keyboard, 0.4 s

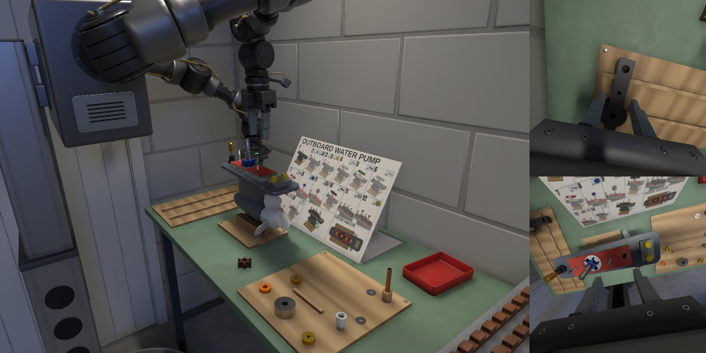R -23 223 1001, 0 100 1, 56 1 -83, 53. L -58 496 1389, 0 100 0, -82 0 -57, 42. Base. Camera 560, -1 34 94, 100 3 0

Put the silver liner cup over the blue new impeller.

R> d29 f47 s79 z11
